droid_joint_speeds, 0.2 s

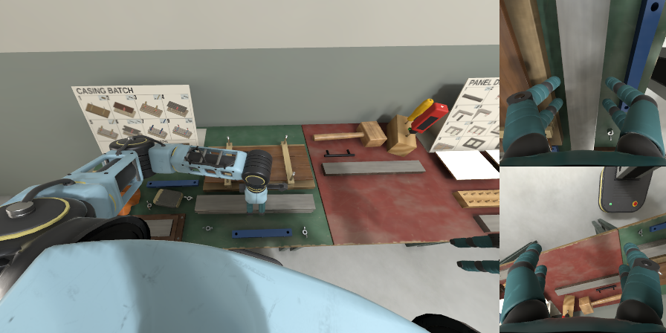R joints 81 121 -62 139 109 -99 -69, 245 -403 291, 0 0 -100, 0 100 0, 112, tips 19 -66 131, 19 66 131, -19 66 131, -19 -66 131. L joints 53 32 -83 121 56 -94 101, 321 57 61, 0 0 -100, -96 -28 0, 62, tips 19 39 131, 19 -39 131, -19 -39 131, -19 39 131. Torso joints 733. Base. Head 16 58. Camera 118 18 618, 51 15 -85, 27 -96 0

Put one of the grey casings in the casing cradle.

[0.00, 0.00, 0.00, 0.00, 0.00, 0.00, 0.00, 0.00, 0.000, 0.000, 0.000, 0.000, 0.000, 0.000, 0.000, 0.000, 0.000, 0.000, 0.000, 0.000, -0.01, -0.02, 0.00, -0.04, 0.01, 0.00, -0.01, 0.44, 0.000, 0.000, 0.000, 0.000, 0.000, 0.000, 0.000, 0.000, 0.000, 0.000, 0.000, 0.000, 0.000, 0.000, 0.000, 0.00, 0.00, 0.00]
